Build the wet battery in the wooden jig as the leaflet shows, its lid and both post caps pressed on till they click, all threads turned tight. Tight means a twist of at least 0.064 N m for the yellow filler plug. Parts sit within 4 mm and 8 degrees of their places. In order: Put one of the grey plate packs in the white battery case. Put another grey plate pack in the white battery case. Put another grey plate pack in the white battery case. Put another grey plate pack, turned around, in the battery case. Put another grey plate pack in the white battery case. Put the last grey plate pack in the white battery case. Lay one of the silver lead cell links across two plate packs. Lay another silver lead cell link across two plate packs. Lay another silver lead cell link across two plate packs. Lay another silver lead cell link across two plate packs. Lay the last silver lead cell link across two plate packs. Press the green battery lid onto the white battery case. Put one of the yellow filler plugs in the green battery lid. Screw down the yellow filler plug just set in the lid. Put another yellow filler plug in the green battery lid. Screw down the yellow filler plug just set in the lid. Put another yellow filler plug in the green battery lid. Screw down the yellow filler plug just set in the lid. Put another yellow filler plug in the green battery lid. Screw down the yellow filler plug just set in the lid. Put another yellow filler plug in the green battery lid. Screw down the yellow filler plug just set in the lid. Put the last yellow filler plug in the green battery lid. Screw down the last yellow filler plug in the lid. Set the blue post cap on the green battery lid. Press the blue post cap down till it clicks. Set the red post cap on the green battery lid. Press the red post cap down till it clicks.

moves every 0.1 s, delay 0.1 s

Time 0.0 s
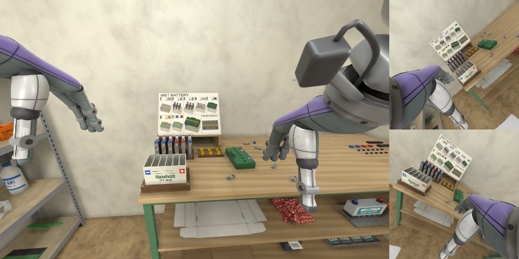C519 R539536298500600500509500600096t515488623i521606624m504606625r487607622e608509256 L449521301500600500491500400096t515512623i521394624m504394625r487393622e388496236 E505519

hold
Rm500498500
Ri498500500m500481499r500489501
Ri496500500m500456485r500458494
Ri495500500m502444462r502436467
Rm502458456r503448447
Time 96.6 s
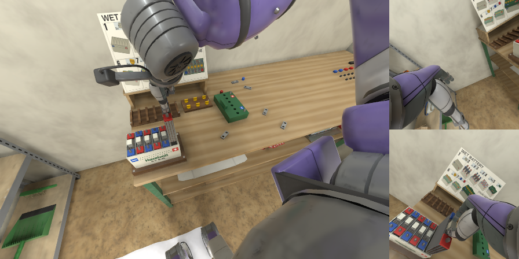C553 R480565320500600500471500596006t515532624i515561626m506545562r490542556e555491319 L381569248500600500546500411096t515512623i521394624m504394625r487393622e403569171 E473553

R501503499
R501503499500499500500
R501504500
R501504500
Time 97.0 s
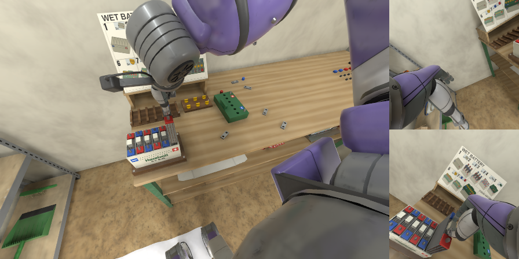C553 R481568320500600500471500596006t515532624i515561626m506545562r490542556e555492320 L381569248500600500546500411096t515512623i521394624m504394625r487393622e403569171 E473553

R500503500
R500503500
R500504500
R500504499
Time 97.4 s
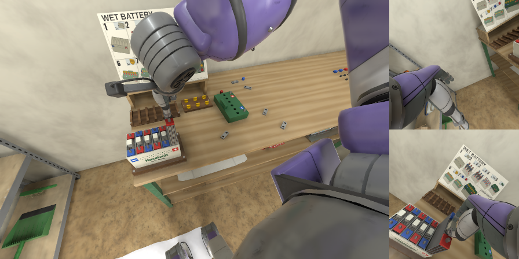C553 R481570320500600500470500595006t515532624i515561626m506545562r490542556e554494321 L381569248500600500546500411096t515512623i521394624m504394625r487393622e403569171 E473553

hold
hold
R500499500
R500505500e497500500
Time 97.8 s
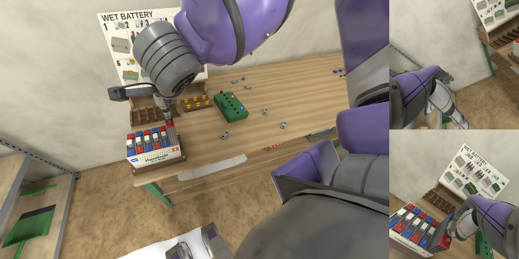C553 R481572320500600500470500595006t515532624i515561626m506545562r490542556e554494321 L381569248500600500546500411096t515512623i521394624m504394625r487393622e403569171 E473553

R500515500e494505503
R500527499e488516507
R499537499e483522510
R499540499e483525509
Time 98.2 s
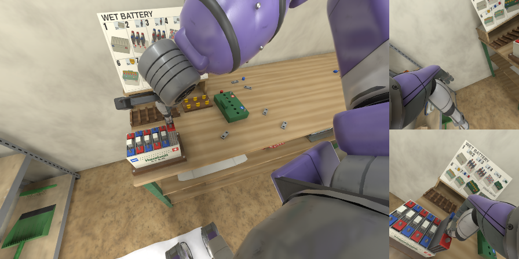C553 R481579320500600500470500595006t515532624i516561626m506545562r490542556e551497323 L381569248500600500546500411096t515512623i521394624m504394625r487393622e403569171 E473553

R500538498e485526508
R500527499e492523506
R501519499e497520505
R500506500
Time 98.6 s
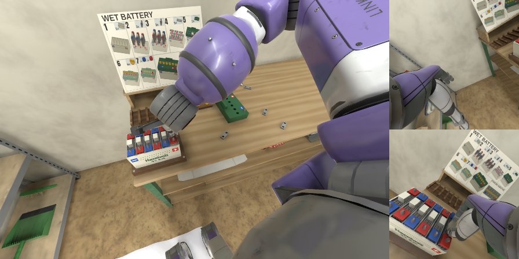C553 R481595320500600500470500595006t516532624i516561626m506545562r490542556e545509327 L380569248500600500546500411096t515512623i521394624m504394625r487393622e403569171 E473553

hold
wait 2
R500498500
hold
hold
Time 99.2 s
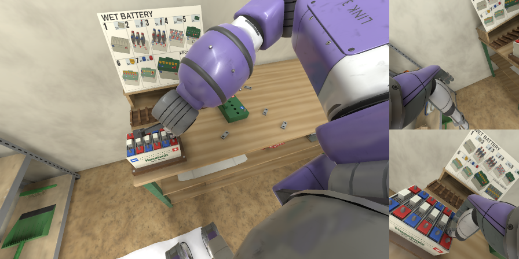C553 R481596320500600500470500595006t515532624i516561625m506545562r490542556e545510327 L381569248500600500546500411096t515512623i521394624m504394625r487393622e403569171 E473553

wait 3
Rt501522492r500501500
hold
R500500500t501516495i503484494
Rt501505499i501495499r500499500
Rt501499500i500501500
Rt500499500i499501500
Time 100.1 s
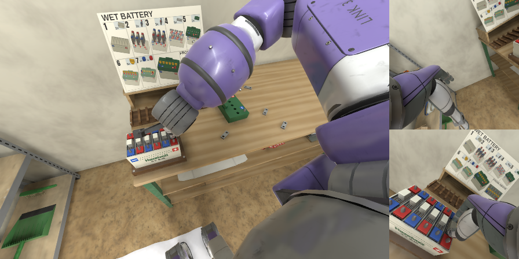C553 R481596320500600500470500595007t515531625i516562626m506545562r490543556e545511327 L381569248500600500546500411096t515512623i521394624m504394625r487393622e403569171 E473553

Rt500498500i499502500
Rt500498500i499502500
Ri500502500
hold
Rt501498500
hold
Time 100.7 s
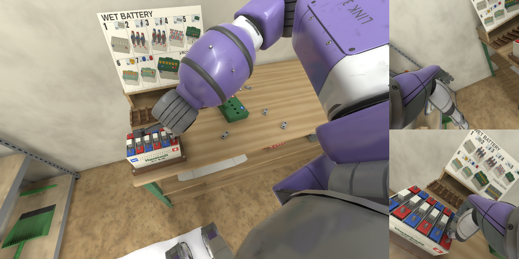C553 R481596320500600500470500595011t515529624i515564626m506545562r490542556e545510327 L381569248500600500546500411096t515512623i521394624m504394625r487393622e403569171 E473553

Rt501497500i500502500
R500497500
R500491499
R500480499
R500471500t500501500i500499500m500499505r500499504
R500467500t499501500m500499506r500499505e509477492
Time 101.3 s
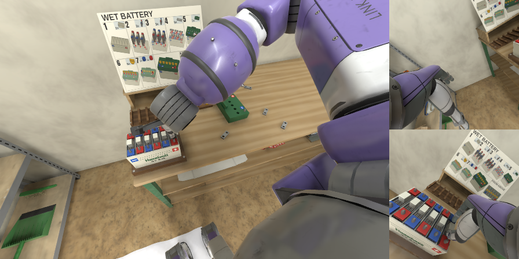C553 R481592319500600500470500595014t516527624i515566626m506545562r490542556e547508327 L381569248500600500546500411096t515512623i521394624m504394625r487393622e403569171 E473553

R500469500r500500507e509477492
R499476500t499501500m500498505r500499506
R500487500m500498504r500499505
R500494500m500499504
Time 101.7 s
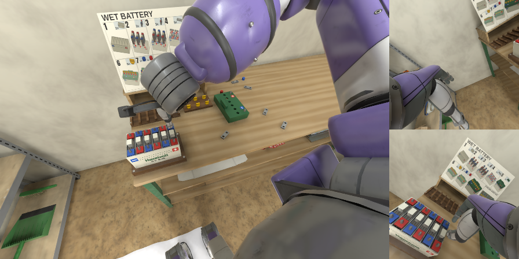C553 R481580319500600500470500595012t515528624i515565626m506543569r490541563e551499324 L381569248500600500546500411096t515512623i521394624m504394625r487393622e403569171 E473553

hold
Rm500501502
hold
Ri499500500
Rt500495501i499507501
Rt500482502i499520502
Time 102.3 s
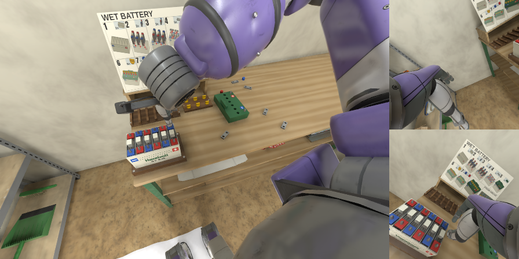C553 R481578319500600500470500595011t515528624i515565626m507543573r490540566e551499323 L381568248500600500546500411096t515512623i521394624m504394625r487393622e403569171 E473553

Rt500471501i499529500m500501501
Rt500468499i500529498
Rt500475497i501522496
hold
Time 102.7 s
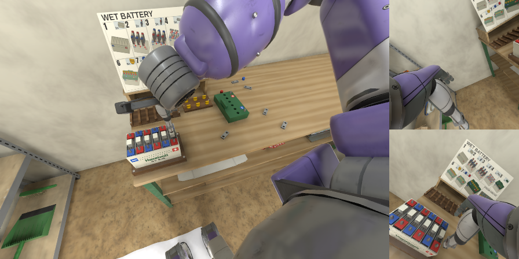C553 R481578319500600500470500595052t515502626i514594627m507543574r490540566e551499323 L381568248500600500546500411096t515512623i521394624m504394625r487393622e403569171 E473553

hold
hold
R501496501t500503501i500497501
R502493502t500508501i500491501
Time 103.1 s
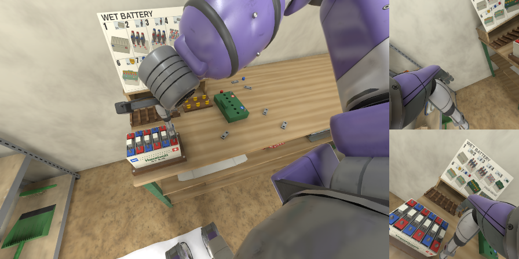C553 R481578319500600500470500595072t515488623i515605624m507544574r490540566e551499323 L381568248500600500546500411096t515512623i521394624m504394625r487393622e403569171 E473553

R505493505500498500500t500514501i500488501
R511497510500496500500t500513499i500488499
R519506515500494500500t500511495i500488491
R526517519500491500500t500510489i500486483
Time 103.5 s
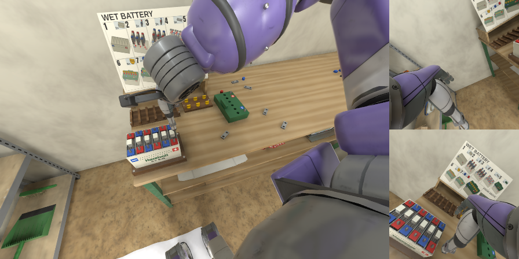C553 R483576322500600500468500595052t515501624i515592625m507544574r490540566e557498323 L381568248500600500546500411096t515512623i521394624m504394625r487393622e403569171 E473553

R532526519500490500500t501511484i501489484e551534496 Le500500501
R536531518500489500500t501509487i501490491e558546490
R539534516500489500500t501511492i501490498e560550482
R541535514500489501500t501511497i501495500e557544473
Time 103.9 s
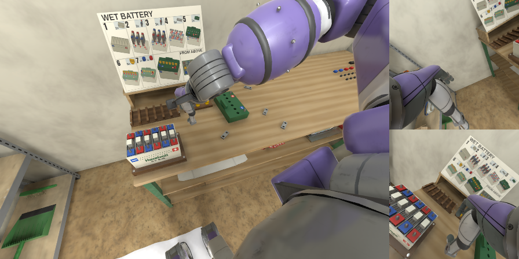C553 R496586329500600500454501589030t516515609i516576608m507544574r490540566e578512321 L381569248500600500546500411096t515512623i521394624m504394625r487393622e403569171 E473553

R542535511500489500500t500506499i500498500e552538467
R541531510501489500500i500498499e544527464
R543534509501489500500t500496500i500498500
R542534509500490500500t501500500
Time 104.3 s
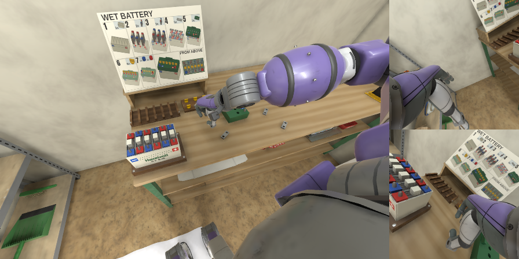C553 R513600334500600500440500580019t516524606i517570608m507544574r490540566e600528307 L381568248500600501546501411096t515512623i521394624m504394625r487393622e403569171 E473553

R540534508500490500500t500501499i500498499
R537534507500490500500t500507498i501494497m500500498r500500498
R531531505500492500500t500501500i500499500m499500500r500500501
R523528504500494500500t500503500i500497500m500500499r500500499
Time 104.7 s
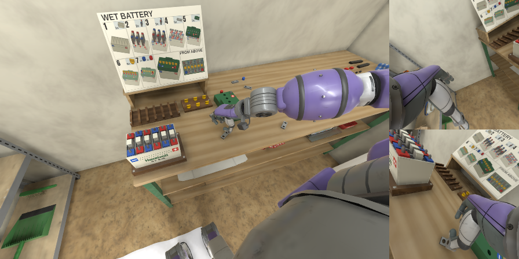C553 R530615338500600500429500570016t517524606i517567607m507544574r490540565e610532295 L381568248500600500546500411096t515512623i521394624m504394625r487393622e403569171 E473553

R512520502t500499501i499503502m500500501r500500501
R505512501500499500500m500500501
R501505500r500500501
Ri500501500
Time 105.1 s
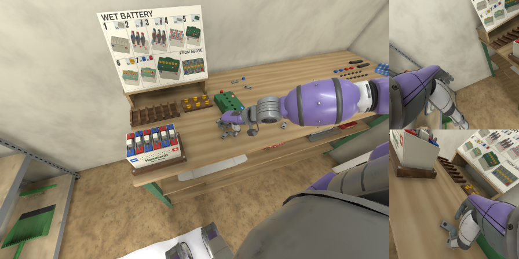C553 R537624339500600500425500566015t517526606i517567608m506544574r490540565e610533295 L381568248500600500546500411096t515512623i521394624m504394625r487393622e403569171 E473553

hold
hold
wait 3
R499507500
R499513500
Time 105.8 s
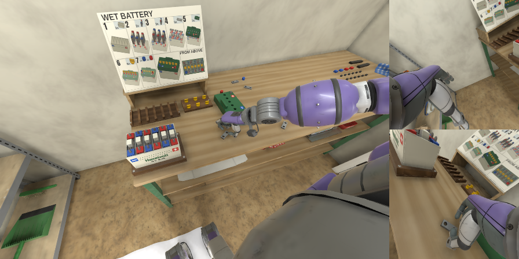C553 R537624339500600500425500566016t517525606i517568608m506544574r490540566e610533295 L381568248500600500546500411096t515512623i521394624m504394625r487393622e403569171 E473553

R500516500
R500514500
R500509499
hold
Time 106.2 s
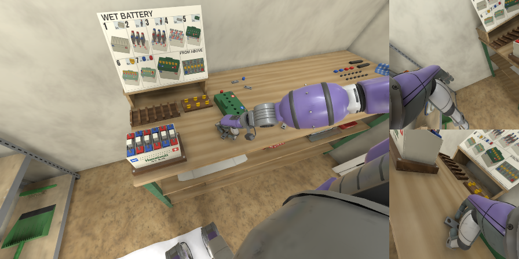C553 R537630339500600500425500566016t517525606i517568608m506544574r490540566e607534298 L381568248500600500546500411096t515512623i521394624m504394625r487393622e403569171 E473553

hold
R500501500500501500500t501503500i500497500
Rt501505500i501495500
hold
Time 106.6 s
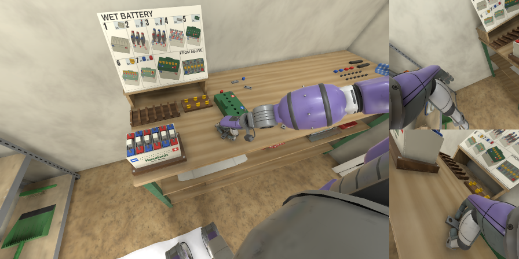C553 R537631339500600500425500567015t517526606i517568608m506544574r490540566e607535299 L381568248500600500546500411096t515512623i521394624m504394625r487393622e403569171 E473553

Ri500495500
Rt500502500i500495500
hold
Ri500500501
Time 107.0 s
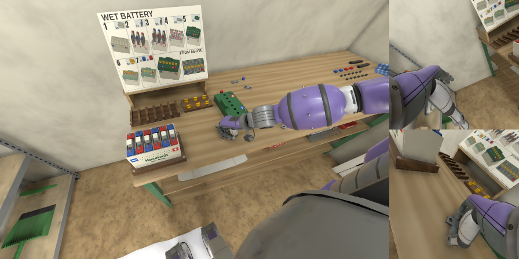C553 R537631339500600500426500567007t518531606i518562608m506544574r490540566e607535299 L381568248500600500546500411096t515512623i521394624m504394625r487393622e403569171 E473553

Rt500500499i500499499
Rt500503498i500497498m500500497r500500497
hold
Rt501504499i501495499m500500497r500500497
Rm500500497r500500497
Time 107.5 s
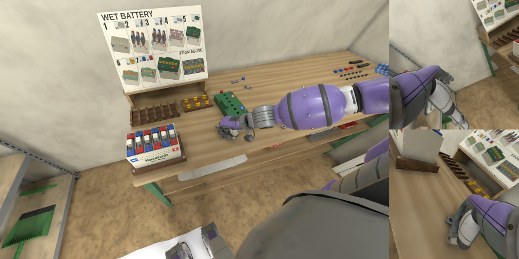C553 R537631338500600500426500567006t518532606i518561607m506544572r490540564e607535299 L381568248500600500546500411096t515512623i521394624m504394625r487393622e403569171 E473553

Rt500503499m500500497
R500501500m500500497r500500497
Rm500500497r500501497
hold
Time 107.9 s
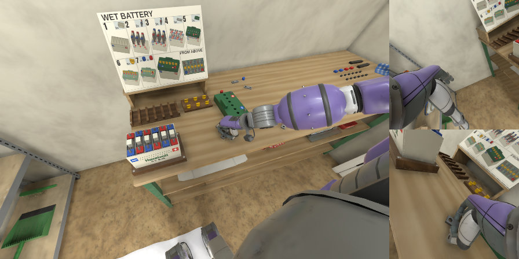C553 R537631339500600500426500567006t518532606i518561608m506544568r490540561e607535299 L381568248500600500546500411096t515512623i521394624m504394625r487393622e403569171 E473553

Rm500500497r500501497
hold
Rm500500497r500501498
R500500500
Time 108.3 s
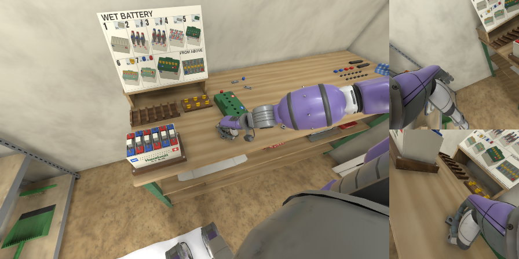C553 R537631339500600500426500567006t518532606i518561608m506544565r490542557e607535299 L381568248500600500546500411096t515512623i521394624m504394625r487393622e403569171 E473553

R500497500
R498492500i501495498m500501499r500501499
R493483499500501500500
R487475497500502500500
